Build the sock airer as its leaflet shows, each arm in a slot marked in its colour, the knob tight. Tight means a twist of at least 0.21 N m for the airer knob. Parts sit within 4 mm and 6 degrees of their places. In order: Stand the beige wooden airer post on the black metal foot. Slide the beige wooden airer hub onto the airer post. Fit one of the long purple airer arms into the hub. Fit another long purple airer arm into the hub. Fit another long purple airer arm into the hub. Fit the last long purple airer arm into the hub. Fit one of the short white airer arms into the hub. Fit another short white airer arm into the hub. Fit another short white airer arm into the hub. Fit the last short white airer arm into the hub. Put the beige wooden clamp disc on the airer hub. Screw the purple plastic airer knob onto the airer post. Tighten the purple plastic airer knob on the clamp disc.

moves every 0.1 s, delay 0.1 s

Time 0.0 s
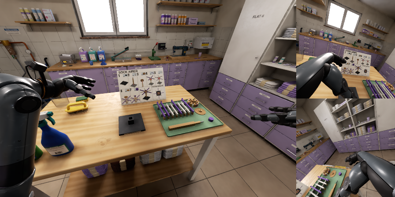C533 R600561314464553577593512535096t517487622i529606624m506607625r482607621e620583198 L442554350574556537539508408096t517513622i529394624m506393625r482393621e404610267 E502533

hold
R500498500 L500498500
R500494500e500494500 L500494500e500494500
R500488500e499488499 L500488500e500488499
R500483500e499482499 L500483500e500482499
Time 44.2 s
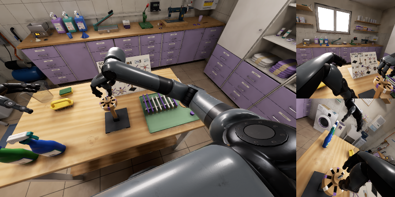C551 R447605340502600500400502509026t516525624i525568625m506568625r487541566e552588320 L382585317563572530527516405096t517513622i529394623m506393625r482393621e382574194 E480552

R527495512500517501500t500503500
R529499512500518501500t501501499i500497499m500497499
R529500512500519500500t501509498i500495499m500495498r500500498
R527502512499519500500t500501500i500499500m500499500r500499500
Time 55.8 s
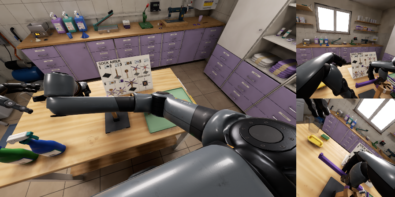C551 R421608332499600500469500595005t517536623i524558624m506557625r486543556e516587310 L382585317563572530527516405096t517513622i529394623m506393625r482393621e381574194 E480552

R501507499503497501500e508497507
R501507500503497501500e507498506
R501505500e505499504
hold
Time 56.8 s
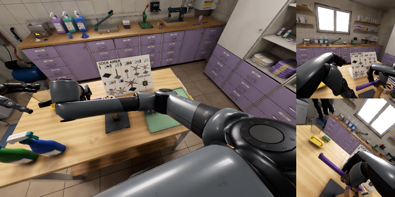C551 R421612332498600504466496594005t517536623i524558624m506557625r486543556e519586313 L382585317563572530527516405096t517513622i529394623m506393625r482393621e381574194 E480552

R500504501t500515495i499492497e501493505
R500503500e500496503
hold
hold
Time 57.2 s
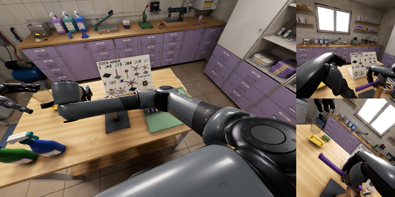C551 R421613332498600504466495594005t516536623i524558624m506557625r486543556e520584315 L382585317563572530527516405096t517513622i529394623m506393625r482393621e381574194 E480552

hold
hold
R500505500499501499500
R500510501
R500512501499501499500
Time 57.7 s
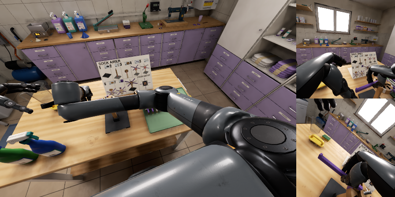C551 R421616333499600503467497594005t516536623i524558624m506557625r486543556e520584314 L382585317563572530527516405096t517513622i529394623m506393625r482393621e381574194 E480552

R500510501499502499500
R500506500
hold
hold
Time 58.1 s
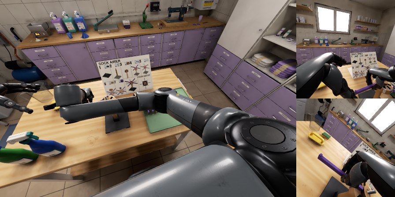C551 R421618333500600502468498595005t516536623i524558624m506557625r486543556e519585313 L382585317563572530527516405096t517513622i529394623m506393625r482393621e381574194 E480552

hold
Rt501508498i500496499m500495498
Rt501500500i500499500m500499500
Rt500499500i500501500m500501500
Rt500499500i500502500m500502500
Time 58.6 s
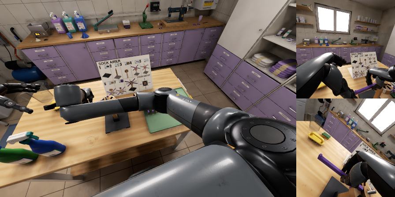C551 R421618333500600502468498595008t517534624i525558625m506557625r486543556e519585313 L382585317563572530527516405096t517513622i529394623m506393625r482393621e381574194 E480552

Rt499499500i500503500m500503500
Rt500498500i500503500m500503500
Rt500497500i500503500m500503500
Rm500503500r500498504
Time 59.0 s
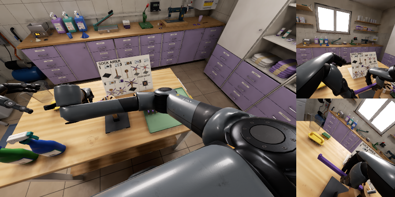C551 R421618333500600502468498595014t516532624i525562625m506561625r486543556e519585313 L382585317563572530527516405096t517513622i529394623m506393625r482393621e381574194 E480552

Rr500499505
Rr500499505
Rr500499506
Rr500499505
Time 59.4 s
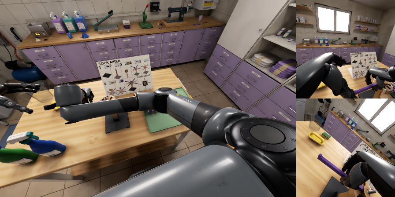C551 R421618333500600502468498595016t516531624i525563625m506563625r487541563e519585313 L382585317563572530527516405096t517513622i529394623m506393625r482393621e381574194 E480552

R500494500r500499504
R500485500m500500499r500499503
R503475502500501500500e500486508
R510469506500503500500e504476515
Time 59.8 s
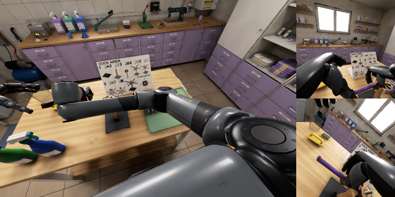C551 R422613333500600502469498595016t516531624i525563625m506563624r487540567e519582315 L382585317563572530527516405096t517513622i529394623m506393625r482393621e381574194 E480552

R521473514500508500500e513474519
R534485523499514500500e521485517
R543497528499517500500e526500511
R545504529499519500500e528507507
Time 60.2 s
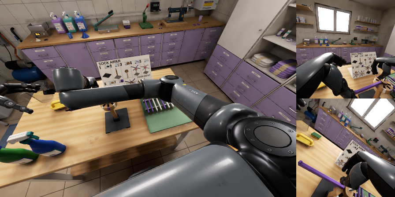C551 R434605341500600502486498599016t516531624i525563625m506563624r487540567e527577321 L382585317563572530527516405096t517513622i529394623m506393625r482393621e381574194 E480552

R544510528500519500500
R542515527500519499500
R541520526500519499500
R541523525500519500500
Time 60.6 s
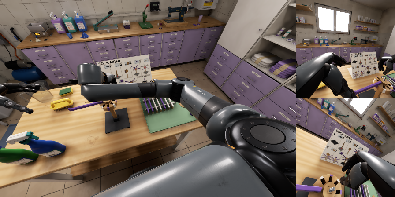C551 R455613354500600502518498598016t516531624i525563625m506563624r487540567e538581322 L382585317563572530527516405096t517513622i529394623m506393625r482393621e381574194 E480552

R541525524500519500500e523511498
R541525524499518499500
R541525525499518499500
R540524525500519500500
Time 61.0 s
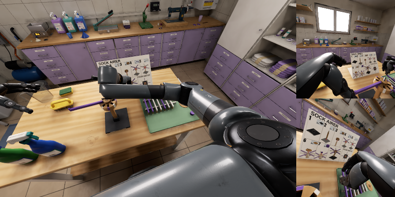C551 R470622363501600500541500591016t516531624i525563625m506563624r487540567e548586321 L382585317563572530527516405096t517513622i529394623m506393625r482393621e381574194 E480552

R540525524500519500500
R541525524500519500500e516506496
R541524524500519500500e515504497
R541524524500518500500e512504497
